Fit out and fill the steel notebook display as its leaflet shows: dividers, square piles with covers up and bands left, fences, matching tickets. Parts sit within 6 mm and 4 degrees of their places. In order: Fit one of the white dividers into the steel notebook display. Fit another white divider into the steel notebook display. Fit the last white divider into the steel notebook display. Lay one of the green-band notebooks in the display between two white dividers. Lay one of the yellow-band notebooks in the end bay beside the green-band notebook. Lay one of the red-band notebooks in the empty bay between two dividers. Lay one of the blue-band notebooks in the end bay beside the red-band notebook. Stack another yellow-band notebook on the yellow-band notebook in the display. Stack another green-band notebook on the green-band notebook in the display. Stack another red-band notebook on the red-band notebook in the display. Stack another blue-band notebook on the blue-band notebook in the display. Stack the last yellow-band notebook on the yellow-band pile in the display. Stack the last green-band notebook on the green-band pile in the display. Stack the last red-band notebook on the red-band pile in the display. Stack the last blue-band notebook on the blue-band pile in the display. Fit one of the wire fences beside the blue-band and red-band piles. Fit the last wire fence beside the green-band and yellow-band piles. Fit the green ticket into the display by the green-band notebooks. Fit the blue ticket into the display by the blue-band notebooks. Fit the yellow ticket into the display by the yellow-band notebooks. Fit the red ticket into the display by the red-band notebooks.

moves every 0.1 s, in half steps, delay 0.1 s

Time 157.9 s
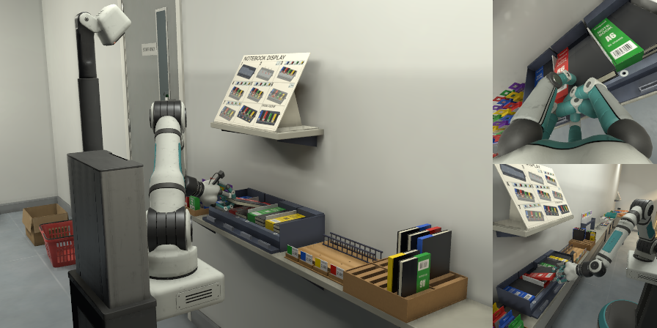C511 R484626736577538552469592478015t500490646i485505615m508516643r490516644l520508590e444534626

R494538493
R495532495
R496526495
R496514495
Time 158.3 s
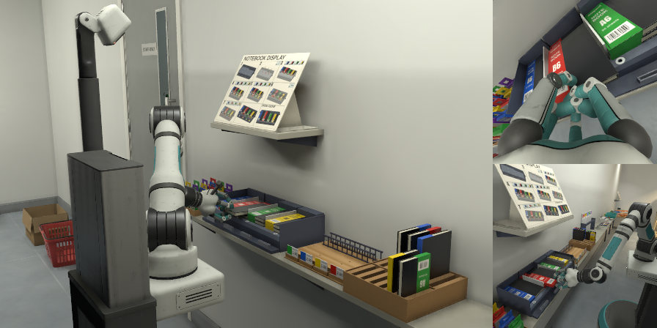C511 R482634735577538552469592478017t500493644i485504616m509519645r490519646l520508590e442538630

hold
hold
Rt500501497m503504499r497504500
Rt500488502m506504499r494505499
Rt500488502m508503499r493504499
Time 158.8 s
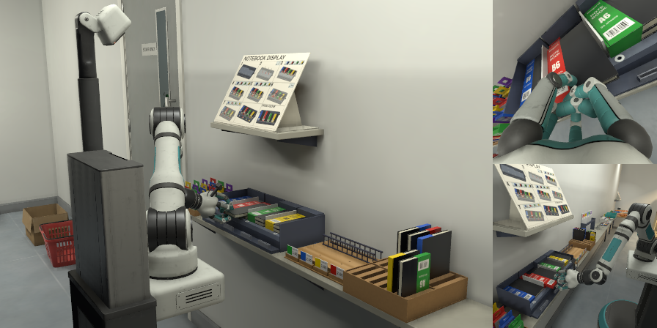C511 R482635735577538552469593478018t500492644i485504616m509520645r490519646l520508590e442539631

Rt500488502m510504501r493505500
Rt500488501m504503502r497502501
R501496498501500502500t500494499m501501502r500500501
Rt500501497r501499501
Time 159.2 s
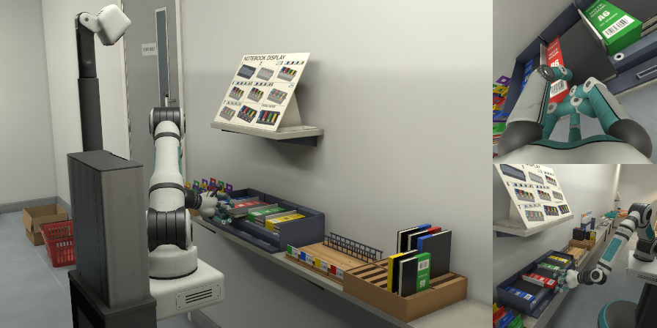C511 R482636735576539552469592478037t500480645i485504616m518523644r483524645l520508590e442539631

Rt500505497
Rt500504499
hold
Rt500500501
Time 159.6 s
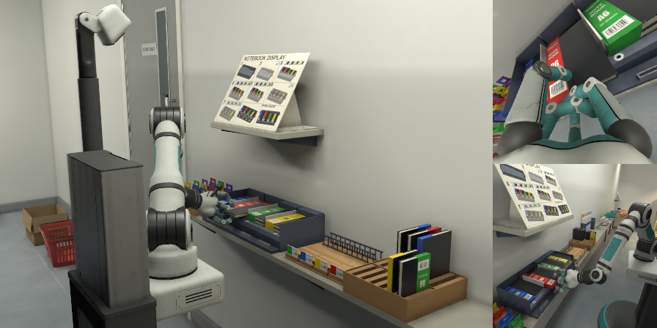C511 R482636735576539552468592478037t500479643i485504616m517524646r483523646l520508590e442539631

Rt500498502
R499498496t500497502
R489502489t500497502
R476506482
R469500480500498500500t500499501
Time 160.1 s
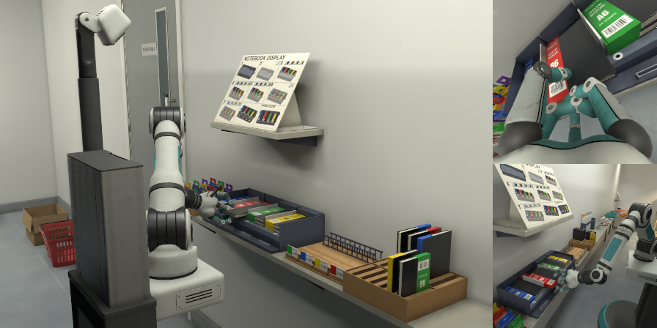C511 R481636734576539552468592478038t500477646i485504616m517524646r483523646l520508590e442538630

R468490482500496500500
R474474495500490500500
R484466509500486500500
R503470518500488500500
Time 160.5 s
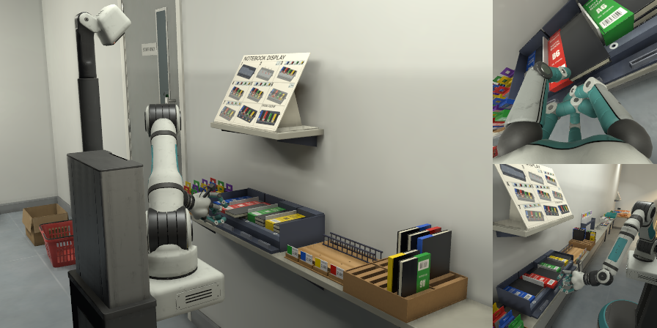C511 R474634732574539555469592476039t500476647i485504616m517524646r483523646l520508590e439536627

R518482520500492500500
R529490523
R533496522
R535498521m500499501
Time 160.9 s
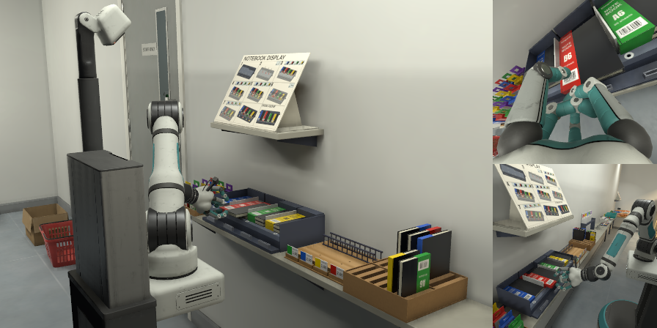C511 R477630736570539559470592474039t500476647i485504616m517524646r483523646l520508590e442534626

R535498519
R530498517
R520498511m500499500
R510496506
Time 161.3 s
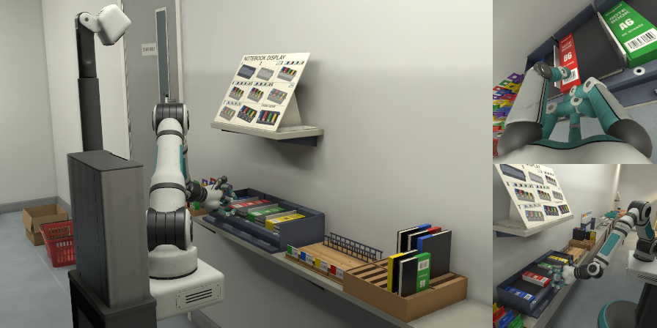C511 R484630741570539559470592474038t500476647i485504616m517523647r483523646l520508590e445536629

R504496501
Rm499498500
hold
R499496498m498497499
R481486485502500501500m498496499
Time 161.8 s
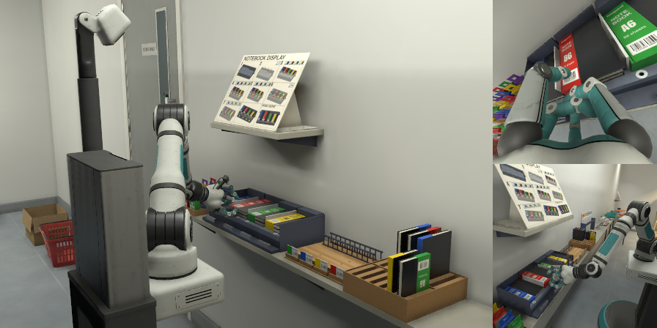C511 R485630742570540559470592474039t500476647i485504616m517524647r483523646l520508590e446537629

R463478471505502503500
R472478466514514513500m501500500
R496484470525526524500m501502500
R528484461537542535500m501502501
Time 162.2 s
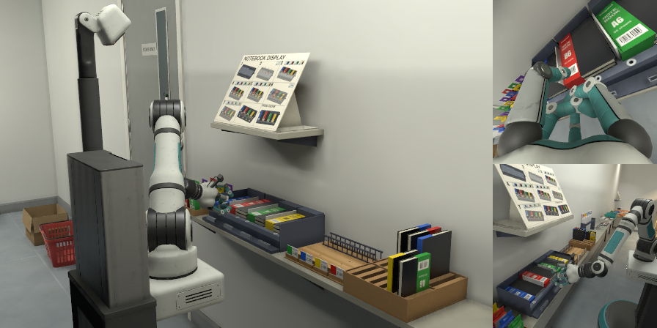C511 R480627737571540558465592480037t500476647i485504616m515521646r483523646l520508590e443533625

R554480441545554541500
R573474426547562541500
R581474417546564539500
R587474411545564535500
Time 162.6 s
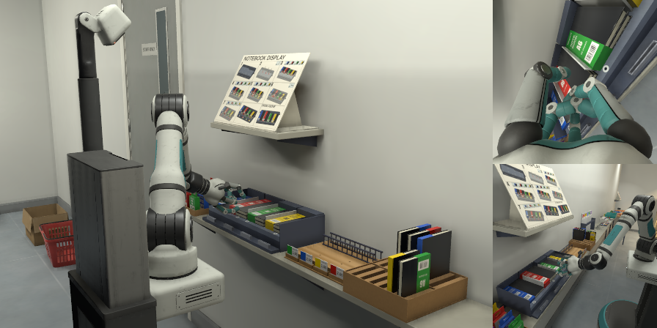C511 R493622723579546540440573534038t500476647i485504616m517523647r483523646l520508590e446529620

R589474409544564531500
R589474409544562529500
R590476408542560525500
R591476410542560524500
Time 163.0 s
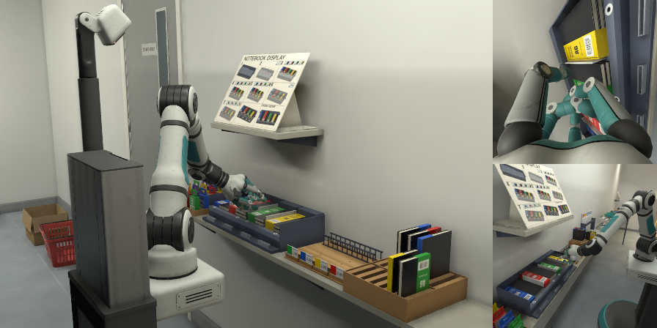C511 R513617702581555520454539580038t500476647i485504616m517523647r483523646l520508590e453522610

R589478409541560522500
R589478409541560520500
R590480406540562518500
R590480406541562513500
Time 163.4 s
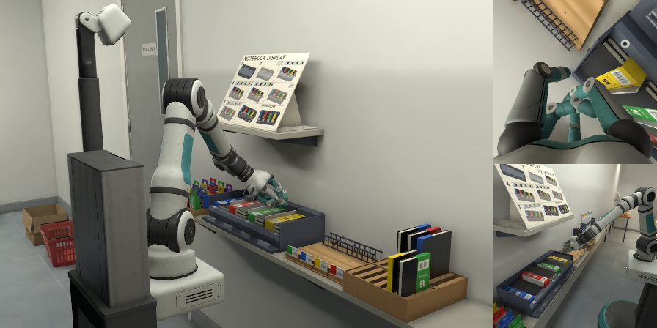C511 R532614682576565502493505600038t500476647i485504616m517523647r483523646l520508590e459518600

R588480407543564511500
R589480409542566509500
R590482408540566508500
R590482408538568504500
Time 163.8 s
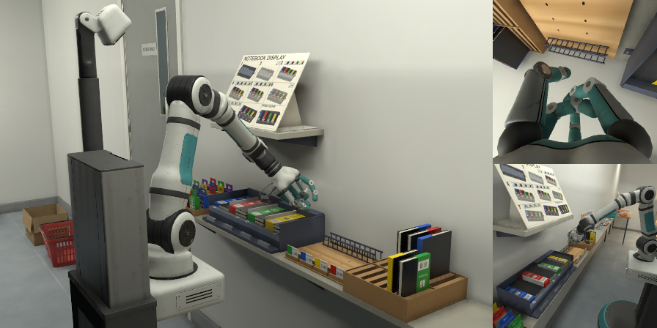C511 R552610661568572489542474587038t500476647i485504616m517523647r483523646l520508590e463516592

R590482408538572502500
R591484410537574500500
R593484411537574498500
R596484413535574498500
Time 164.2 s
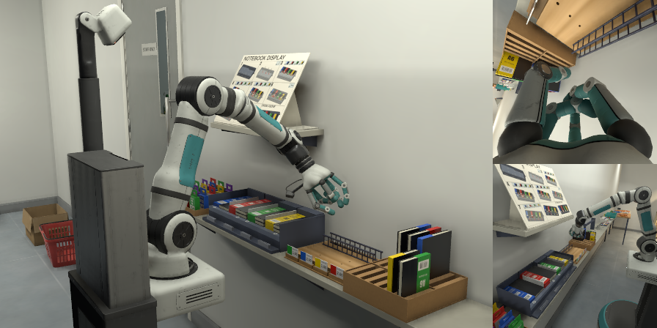C511 R572607641557579476579455542038t500476647i485504616m517523647r483523646l520508590e470516589

R596482415534576497500
R596484413534578497500
R597484410534578495500
R597484410536578494500
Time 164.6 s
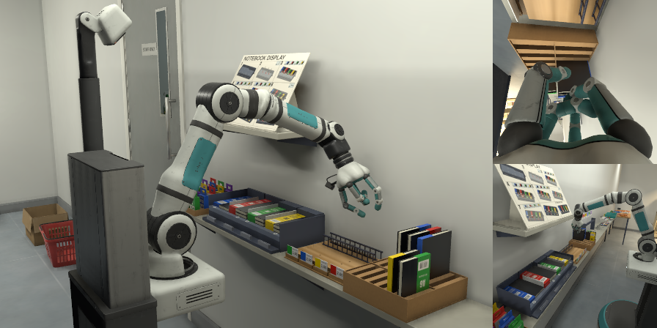C511 R593604622541586469584451478038t500476647i485504616m517523647r483523646l520508590e483521589

R594486413535574492500
R582486421533566491500
R565488436527554492500
R537492463515530494500
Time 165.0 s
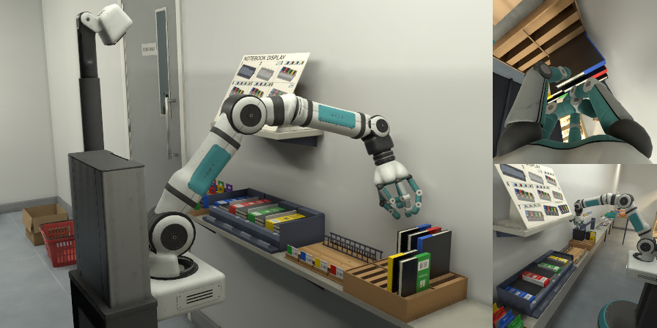C511 R613601604530592473555460427038t500476647i485504616m517523647r483523646l520508590e498528586

R511498489503510497500
hold
hold
hold
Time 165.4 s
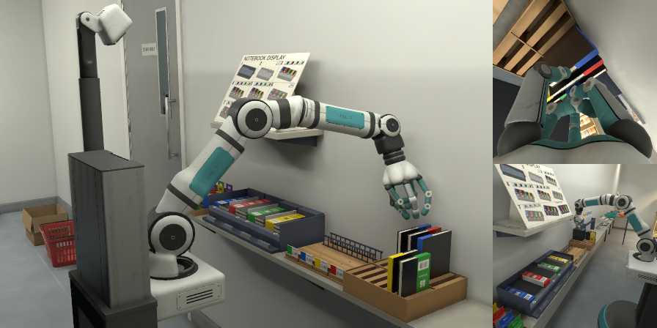C511 R616601602528592474548463421038t500476647i485504616m517523647r483523646l520508590e502531585

hold
hold
R498498501
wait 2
R498498499
hold
R499508498
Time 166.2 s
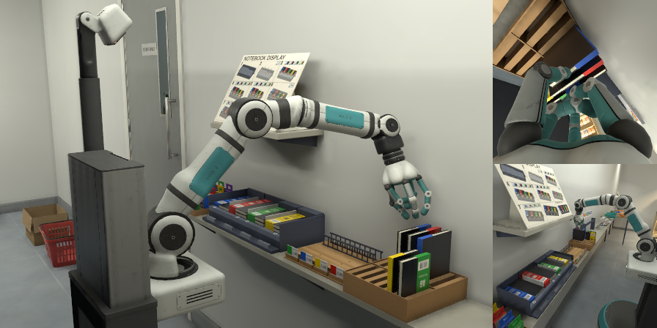C511 R616601602529592474548462421038t500476647i485504616m517523647r483523646l520508590e502531585

R499524496502500499500
R499532496
R499530496
R499528498
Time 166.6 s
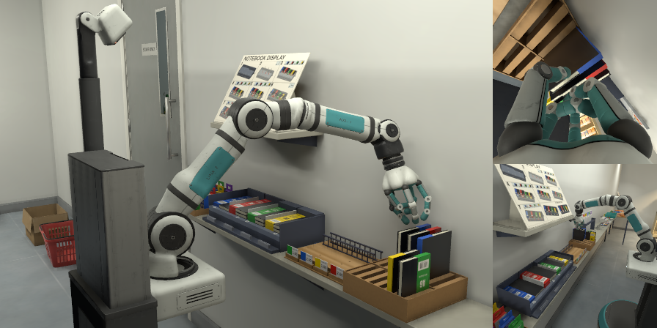C511 R616606602529592474548463421038t500476647i485504616m517523647r483523646l520508590e502531585

R499528498
R499528498
R498528499
R498520499
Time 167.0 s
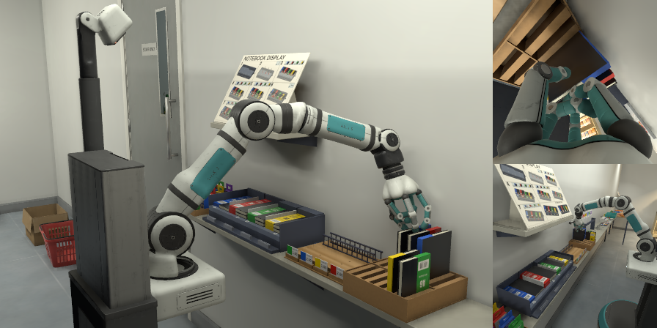C511 R616612602529592474548463421038t500476647i485504616m517523647r483523646l520508590e504532585

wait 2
Rr500500501
Rr499500501
Rt500510501m496494500
Rt500517495m492489494r503495500
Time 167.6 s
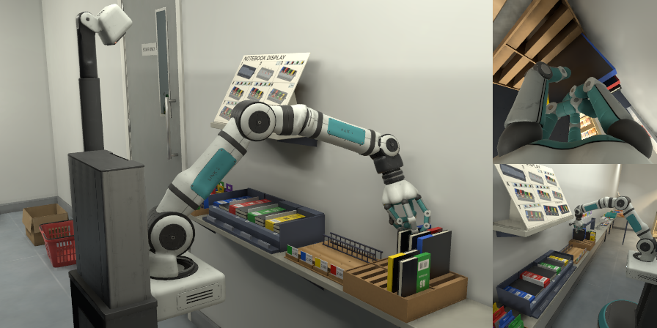C511 R616615602529592474548463421038t500476647i485504616m517523647r483523647l520508590e504532585

Rt500518494m491488494r504494501
Rt500521489m491488493r509488494
Rt500519489m492488492r509488493
Rt500517490m493487492r509488493
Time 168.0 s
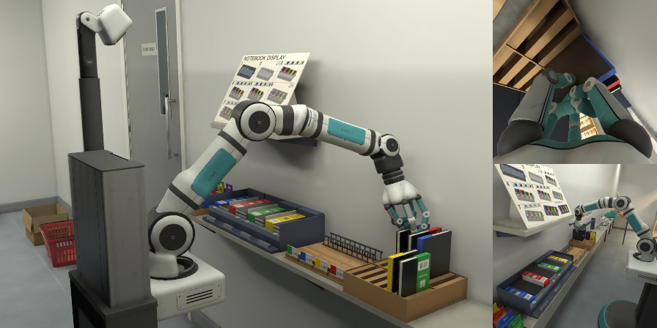C511 R616615602529592474548463421021t500489645i485504616m511517645r486519648l520508590e504532585

Rm494486491r508488492
hold
hold
Ri496502495m494486492r507489493
hold
hold
Ri498501497
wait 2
Ri497502496
Ri498501497
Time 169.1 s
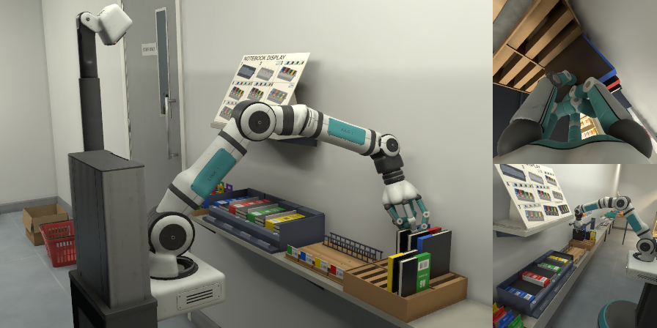C511 R616615602529592475548463420018t500491645i485504616m510517644r488517646l520508590e504532585

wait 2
R499466498
R499436498
R497422497
R496424499
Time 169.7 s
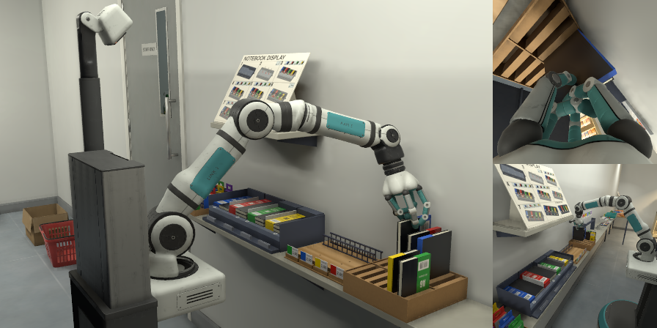C511 R616606601529592475548463420018t500491645i485504616m510517645r488517646l520508590e503531585

R491434505495496495500
R479448514492490492500
R453470538487484491500
R429488559482478488500
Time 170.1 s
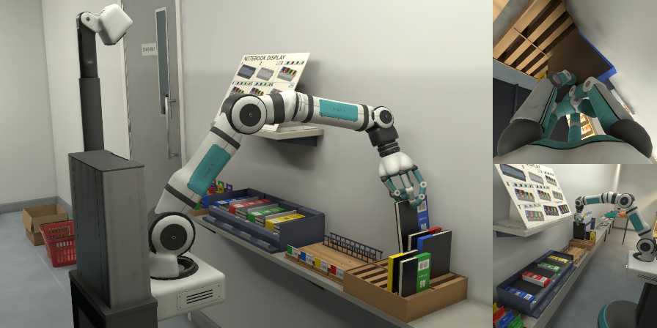C511 R613594604534590472551458425017t500490645i485504616m511516644r489517646l520507590e498528585

R414500578482474488500
R410502588484474488500
R411502589486472487500r506489494
R411502589488470487500
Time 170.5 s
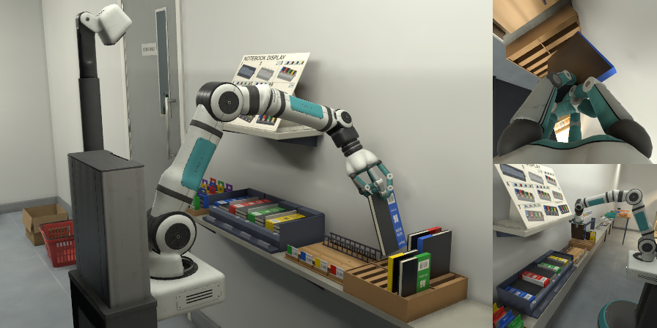C511 R597594619546583469558445440017t500490646i485504616m511516644r489517646l520507590e483520587

R408500586492470486500
R408500586493468483500
R407500584495466483500
R409500584497466482500
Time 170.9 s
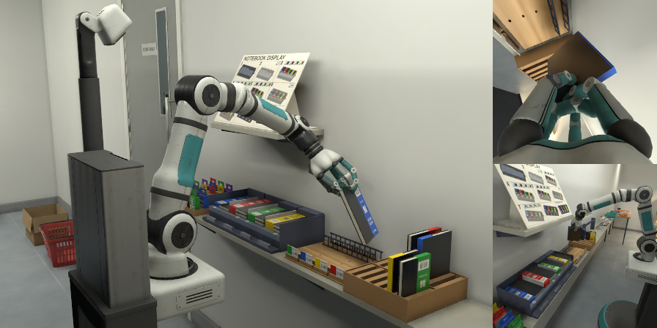C511 R575594642564573477563433462017t500491646i485504616m511516644r489517646l520507590e470516587

R409498584499466482500
R412496585501464481500
R414494586501464481500
R415494588501466483500
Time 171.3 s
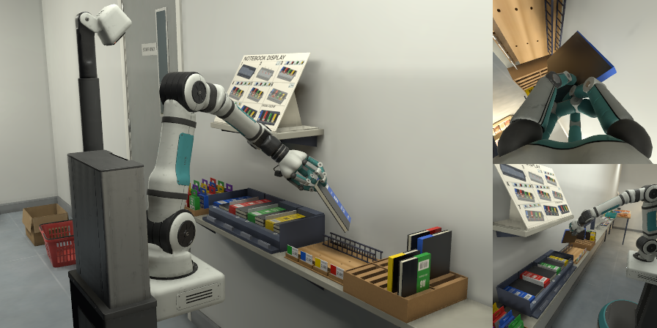C511 R556594662578563496561423479017t500490646i485504616m511516644r489517646l520507590e460513584

R418492592503466487500
R422492593503468487500
R425492594503472489500
R425490596502474491500
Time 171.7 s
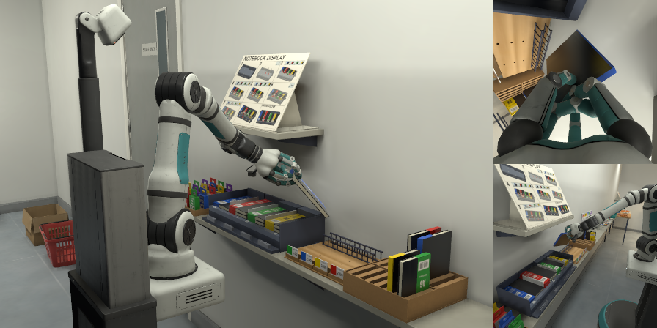C511 R538592684583554516555417493017t500490645i485504616m511516644r489517646l520507590e457513586

R426492598500474492500
R428492597500476494500
R428494599501480496500
R428496599499480496500
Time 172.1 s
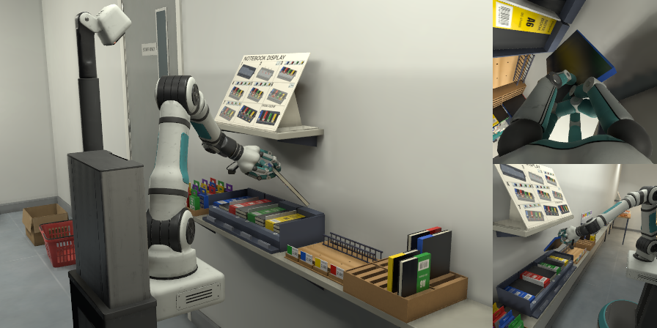C511 R521591707581550531552414502017t500490646i485504616m511516644r489517646l520507590e455516595

R428500599497482497500
R428500597496482499500
R426502598496482499500
R428502597496484499500
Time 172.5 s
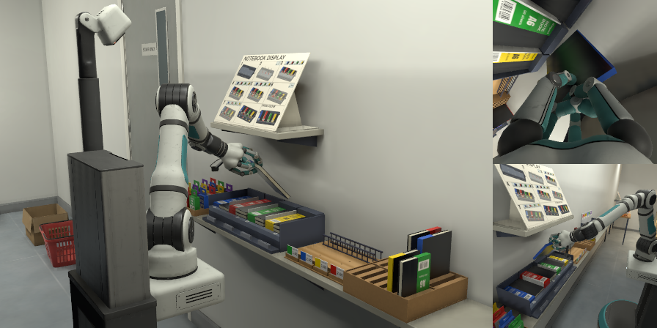C511 R505592730577550540550414512017t500491646i485504616m511517644r489517646l520507590e452521608

R428506597496484499500
R428506597498482499500
R426506598499480496500
R427506595501480496500
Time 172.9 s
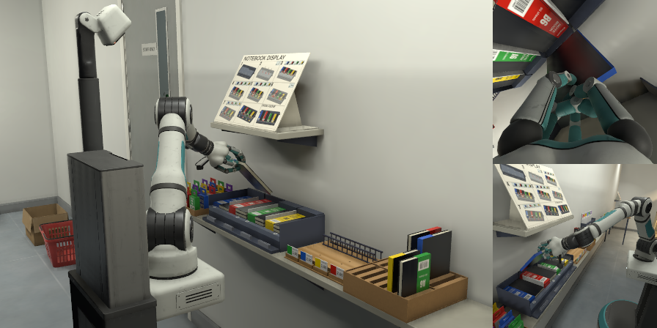C511 R491594750573551546548414520017t500491645i485504616m511517644r489517646l520507590e448531623

R434508583501482498500
R448506565502486499500i497502496
R470500535504492499500
hold
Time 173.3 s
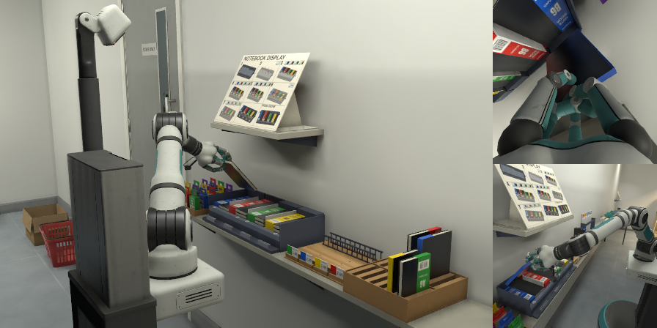C511 R475596770567551555544414526017t500490645i485504616m510516644r489517646l520507590e443543635

R501494496502498499500i498502497
Ri497502496
R501500498i496503494
R501520498502502499500
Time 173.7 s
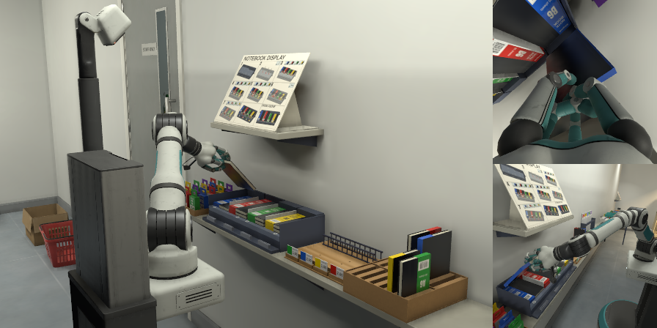C511 R475596771566550556543414526017t500490645i485504616m510517644r489517646l520507590e443544636

R501540498504504501500i498502497
R499550498
R497546497
R489540489501500498500
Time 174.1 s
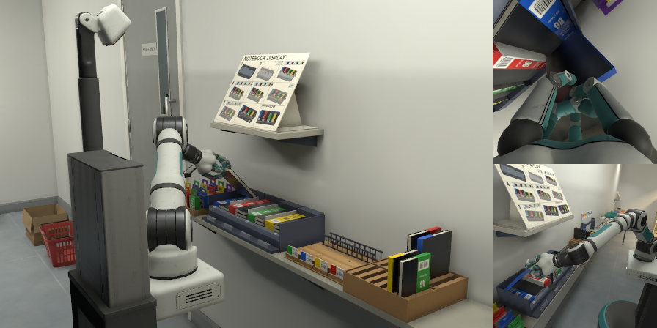C511 R475606771567550555544414524017t500491645i485504616m511517644r489517646l520508590e443547638

R478536481503500497500
R473536478503500495500
R471540479503500495500
R474546480503500495500
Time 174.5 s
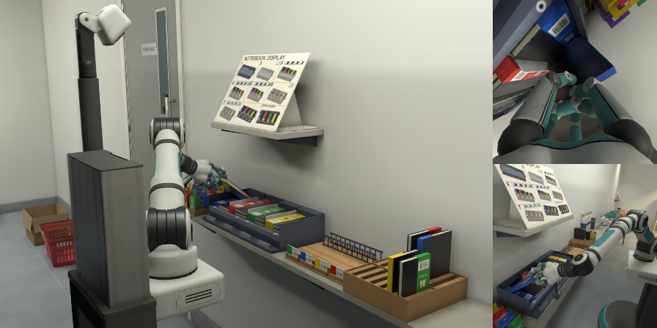C511 R471614768568547556542412523016t500490646i485504616m510516644r489516645l520507590e441547638

R478548481503500497500
R481550483503500497500
R484550486503502495500
R487546489
